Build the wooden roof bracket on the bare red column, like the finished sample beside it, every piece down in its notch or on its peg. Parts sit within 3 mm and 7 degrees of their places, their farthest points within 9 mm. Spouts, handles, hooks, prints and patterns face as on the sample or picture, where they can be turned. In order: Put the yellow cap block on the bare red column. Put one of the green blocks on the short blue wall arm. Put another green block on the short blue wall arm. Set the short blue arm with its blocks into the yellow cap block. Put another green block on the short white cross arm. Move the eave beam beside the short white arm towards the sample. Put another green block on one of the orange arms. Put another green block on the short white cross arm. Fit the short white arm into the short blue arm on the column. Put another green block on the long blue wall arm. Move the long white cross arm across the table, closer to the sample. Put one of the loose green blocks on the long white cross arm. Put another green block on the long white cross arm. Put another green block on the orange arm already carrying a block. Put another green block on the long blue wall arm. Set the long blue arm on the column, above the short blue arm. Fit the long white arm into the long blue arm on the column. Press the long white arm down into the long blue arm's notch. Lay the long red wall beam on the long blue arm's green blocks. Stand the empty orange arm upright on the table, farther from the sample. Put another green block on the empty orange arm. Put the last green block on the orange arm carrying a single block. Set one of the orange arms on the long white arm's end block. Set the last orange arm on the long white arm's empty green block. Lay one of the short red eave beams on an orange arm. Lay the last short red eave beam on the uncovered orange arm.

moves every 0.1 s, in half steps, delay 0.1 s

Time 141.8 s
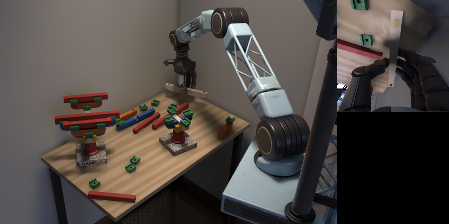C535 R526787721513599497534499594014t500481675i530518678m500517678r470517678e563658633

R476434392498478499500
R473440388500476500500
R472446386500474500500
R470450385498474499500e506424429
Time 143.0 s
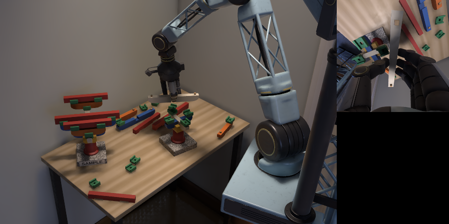C535 R508757648512599507479496598013t500481675i530518678m500517678r470517678e568612585

R471480379498472499500e507470436
R470488378500472500500e505474439
R468494377500472500500e504478446
R470504378500472500500
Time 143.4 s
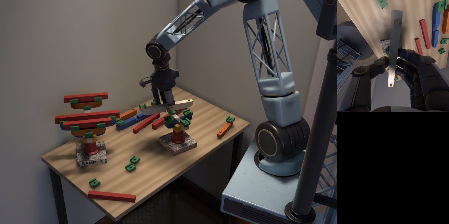C535 R502753622511599510459495591013t500481675i530518678m500517678r470517678e569606571

R470514380500472500500
R471530383500472500500
R473544388499472502500
R475566401499474502500
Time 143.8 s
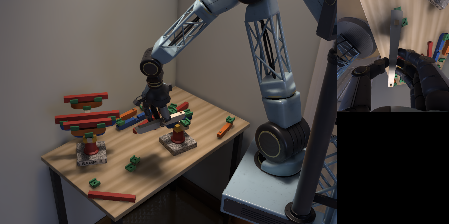C535 R496758596509599513441494580013t500481675i530518678m500517678r470517678e565605564

R480584415499476502500
R483602434498482499500e418538527
R489612453500488500500e406550527
R493614474499494502500e403556521
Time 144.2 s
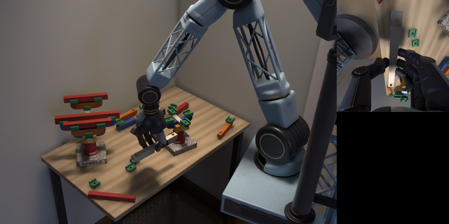C535 R491777580507599514429495570013t500481675i530518678m500517678r470517678e547613568

R497608485e404556510
R501586494e421548504
R501562498e445536498
R502536501e466524496
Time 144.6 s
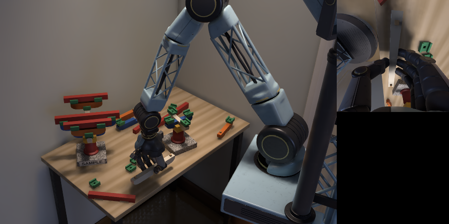C535 R491798576506599514428495569013t500481675i530518678m500517678r470517678e530624569

R501520503e481514497
R499508502
R500502500
hold
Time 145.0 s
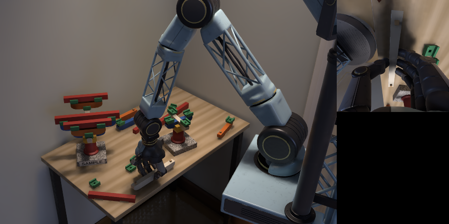C535 R491803576506599514428494569013t500481675i530518678m500517678r470517678e528626569

hold
hold
R501504498503498499500
R501508498
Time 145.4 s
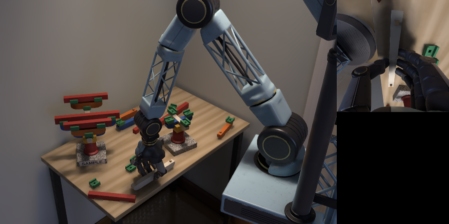C535 R491803576506599515428494569013t500481675i530518678m500517678r470517678e527626568

R499510497501498498500
R500508500
R500506500
R500504500
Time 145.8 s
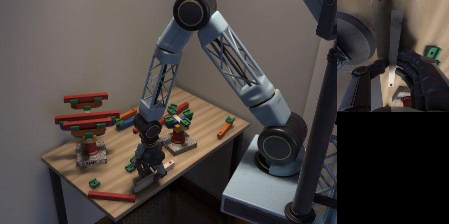C535 R491805576506599515427494568013t500481675i530518678m500517678r470517678e525627567

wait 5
Rt500510496i500494498m500493498r500494498
Rt500499500i500499500m500499500r500499500
Ri500501500m500501500r500501500
R501500503
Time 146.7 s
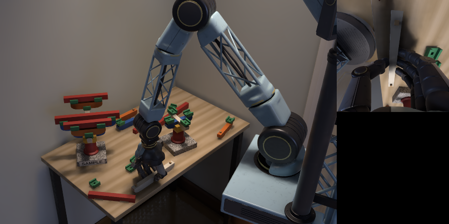C535 R491805576506599515427494568016t500479676i530518678m500518679r470518679e525627567

Rt500500499i500501500m500501500r500501500
R500498500t500499500i500501500m500501500r500501500
R500484500t500495500i500505500m500505500r500505500
R498468504t500491500i500509500m500509500r500509500
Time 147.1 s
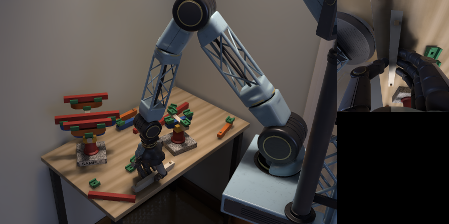C535 R491805576506599515427494568019t500478676i530520678m500520679r470519679e526626568

R488452519497498501500t500488500i500511500m500511499r500511499
R472444535495494502500t500491500i500509500m500509499r500509499
R458454559492490503500e546490549
R445472575488486505500m500503500r500503500e527504548
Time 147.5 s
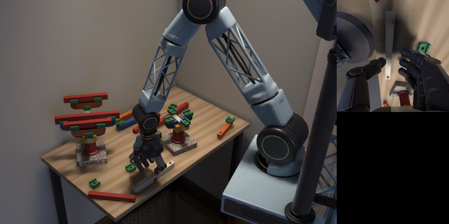C535 R487794582505599513425495566040t500467676i530531678m500530678r470530678e536622574

R438486583486484506500e512520554
R435496588484482505500e504530561
R447506574486484504500
R466522548492490503500
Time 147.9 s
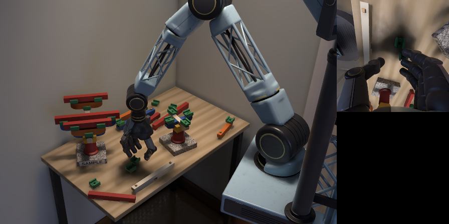C535 R474792599501600503418499557043t500466676i530532678m500532678r470532678e537628587

R483524523496496503500
R494518508
R500508500
R501502498
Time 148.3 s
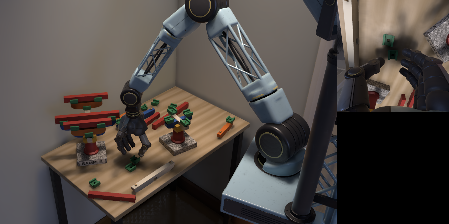C535 R470796604500600500416500554043t500466676i530532678m500532678r470532678e536632591

hold
hold
hold
hold
R500512500500498500500
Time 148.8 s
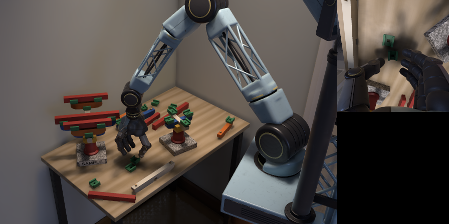C535 R470796603499600500416499554043t500466676i530532678m500532678r470532678e536632591

R500524500
R500534500500498500500
R500536500
R499532502
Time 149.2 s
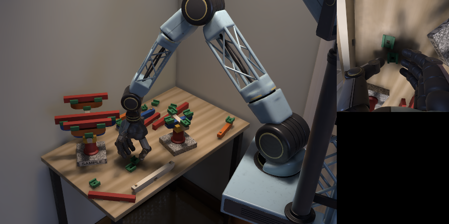C535 R470802603500600500415500553043t500466676i530532678m500532678r470532678e532635593

R500522500
R500510500
hold
R500500500
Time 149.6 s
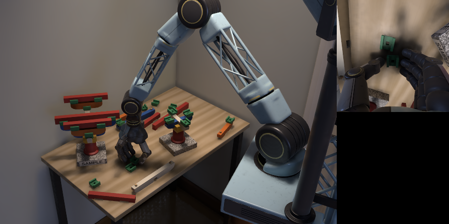C535 R470806603500600500415499553043t500466676i530532678m500532678r470532678e530637593

hold
Rt500511500m500493501
Rt500514499m500490499
Rt500514499m500490498
Rt500514498m500489497
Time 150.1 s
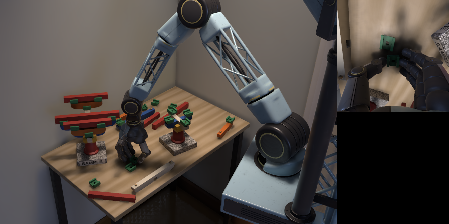C535 R470806603499600500415499553029t500475676i530532678m500527678r470532678e530637593

Rt500515498m500487496
hold
Rt500515497
Rt500515496
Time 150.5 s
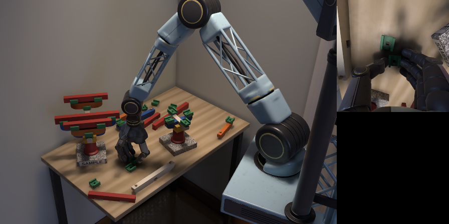C535 R470805603499600500415499553027t500479677i530532678m500530679r470532678e530637593

hold
Rm500483495
hold
hold
R502486501
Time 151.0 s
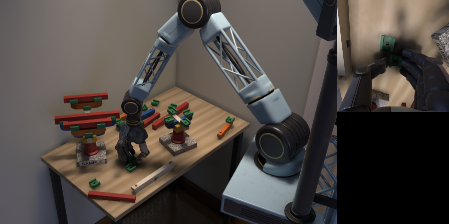C535 R470805603499600500415499553027t500481677i530532678m500531679r470532678e530637593

R507472499500498500500
R520464497500484500500
R534466495498470499500
R548468496498454499500
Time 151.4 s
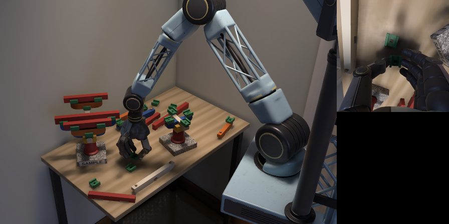C535 R474799603500600500410499543027t500481677i530532678m500531679r470532678e537632593

R556472493500442500500
R559474491500436500500
R561478492500434500500
R560480493498434499500e563482522
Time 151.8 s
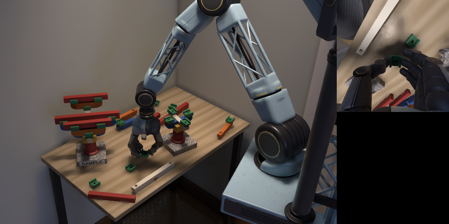C535 R487793601499600501400499498027t500481677i530532678m500531679r470532678e549626595

R560482493498436499500e560484523
R557484494500436500500e558486519
R556488493500436500500
R549494492501440498500
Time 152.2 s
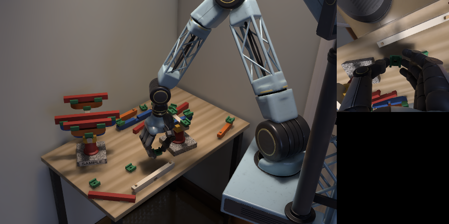C535 R499790600499600500412499452027t500481677i530532678m500531679r470532678e562622599

R541498495499448497500
R529508497498464499500
R519518499500480500500
R508518498500490500500
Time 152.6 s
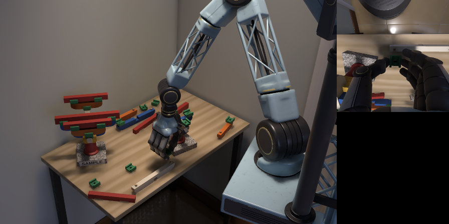C535 R506791599499600500429499429027t500481677i530532678m500531679r470532678e566622601

R501512498
hold
hold
R501500498
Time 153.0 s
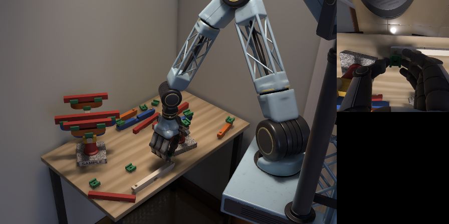C535 R506793599499600500431499428027t500481677i530532678m500531679r470532678e565623602

hold
hold
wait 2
R509504491
R517508484499498502500
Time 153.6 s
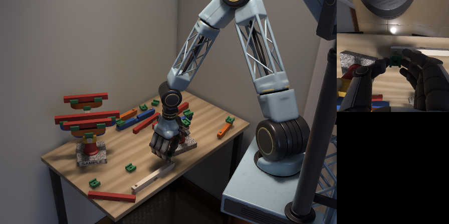C535 R506793599499600500431499428027t500481677i530532678m500531679r470532678e565623601

R517510484
R514510491501498503500
R507508495
R501506498
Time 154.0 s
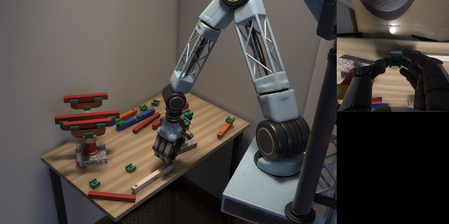C535 R510795596498600500432498427027t500481677i530532678m500531679r470532678e563623600

R500510500
R500512500
R498514499
R500516500
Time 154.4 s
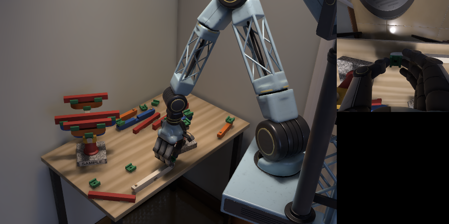C535 R510797596497600500432498427027t500481677i530532678m500532679r470532678e561624600

R500514500
R498510499
hold
hold
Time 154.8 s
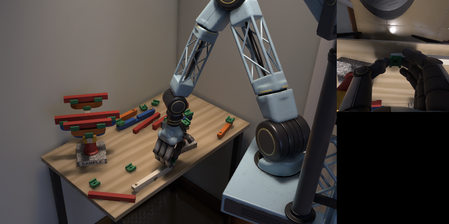C535 R510799596497600500432498427027t500481677i530532678m500531678r470532678e560624601

R500502500
R500500500
R500500500
hold
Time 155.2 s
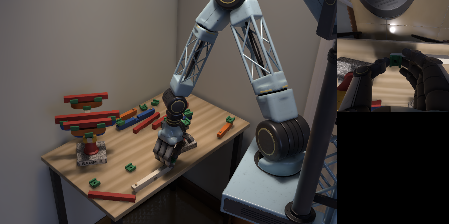C535 R510799596497600500432498427027t500481677i530532678m500532679r470532678e560624600

hold
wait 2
Rt500489499m500509500
Rt500491498
Rt500492497m500509500
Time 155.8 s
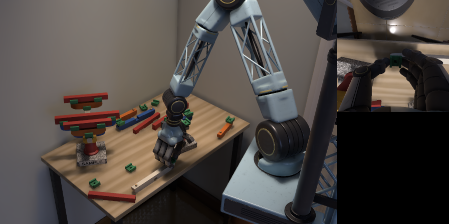C535 R510799596497600500432498427036t500476676i530532678m500536679r470532678e560624600

Rt500494500m500508500
Rt500499501m500503500
Rt500501501m500500499
Rt500503501
hold
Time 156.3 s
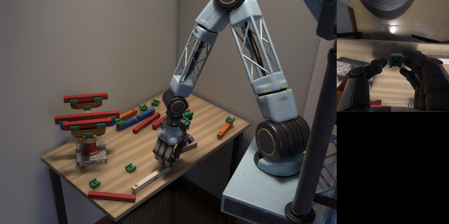C535 R510799596497600500432498427045t500473676i530532678m500541678r470532678e560624600

Rt500502500
hold
hold
R500486500
R495472502
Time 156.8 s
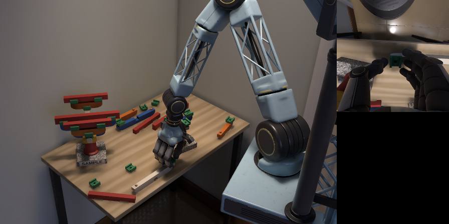C535 R509798596498600500432498427042t500475676i530532678m500541678r470532678e561624600

R478466502e529492504
R459472505e515502510
R443484506
R436494505
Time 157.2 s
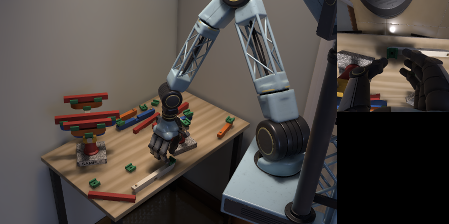C535 R502792597497600500432498427042t500475676i530532678m500541678r470532678e563624601

R448502504
R467502503
R484502501
R493500501500500500500
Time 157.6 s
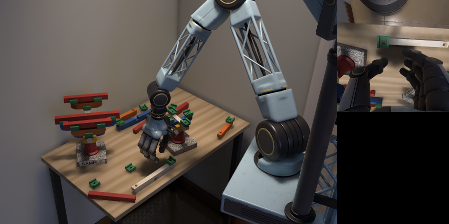C535 R494792597498600500432498427042t500475676i530532678m500541678r470532678e559626603

hold
hold
R500500500
hold
R498500499500502500500t500492500i500499500m500490500r500499500
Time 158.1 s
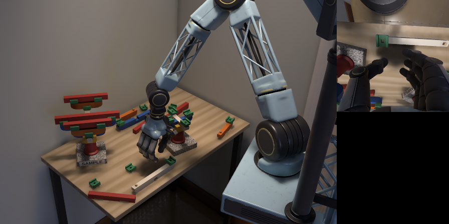C535 R493792598498600500432498427042t500475676i530532678m500541678r470532678e559627603

R494500499500506500500t500491500i500500499m500491500r500500501
R488498498498512499500i500500499r500500501
R480498494496524498500i500501500r500501500
R474498493496538500500i500500501
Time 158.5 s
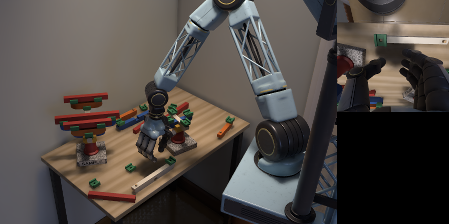C535 R492792597498600499427498432042t500467676i530532677m500532678r470532679e558627603

R468498492496550500500
R466498491496558500500
R464498490494560499500
R463496492493560501500
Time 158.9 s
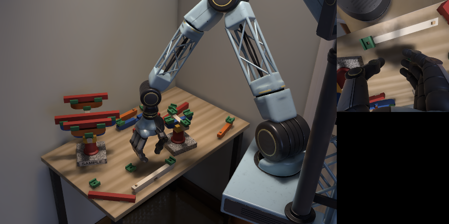C535 R485792595498600496407497464043t500466676i530532678m500532678r470532678e552628600

R465496493495562502500e482502491
R465498493495562502500e481500485
R466500491494560503500e479498480
R464500490495558504500e478496477
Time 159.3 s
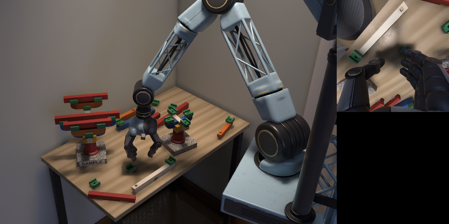C535 R477791594495600493401495510043t500466676i530532678m500532678r470532678e547628596

R467500489495560504500e477496474
R471504491495560504500
R474506493497552505500
R480510494497542505500
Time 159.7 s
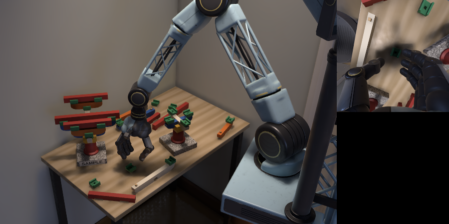C535 R470792592489599493415494552043t500466676i530532678m500532678r470532678e542627590

R487516495498528504500
R492520498499516502500
R496518498
R498510499
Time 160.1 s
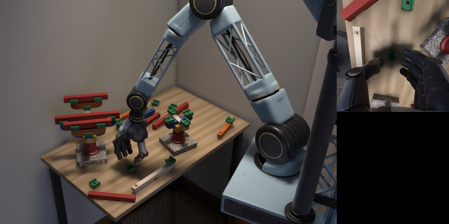C535 R467795591485599494426493567043t500466676i530532678m500532678r470532678e538628589

R500504500
hold
hold
hold
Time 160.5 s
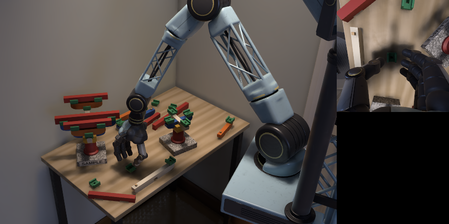C535 R467796591485599494426493567043t500466676i530532678m500532678r470532678e537629589

hold
R500510500
R502524501
R500534500
R500536500500502500500
R500530500
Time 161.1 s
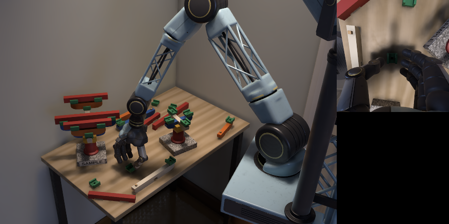C535 R467801591485599494426493567043t500466676i530532678m500532678r470532678e533633590

R500522500
R500510500
hold
hold
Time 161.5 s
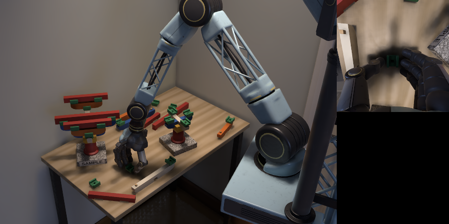C535 R467805591485599494426493567043t500466676i530532678m500532678r470532678e531634590

R500500500t500512500m500493501
Rt500514499m500491499
Rt500515499m500490499
Rt500515498m500489498
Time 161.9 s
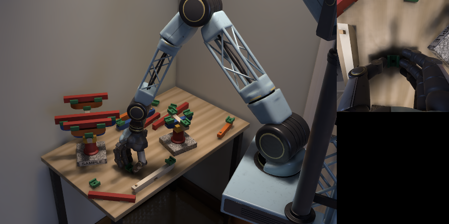C535 R467805591485599494426493567029t500475676i530532678m500527678r470532678e531634590

Rt500516497m500488497
Rt500516496m500487496
Rt500516495
Rm500484495
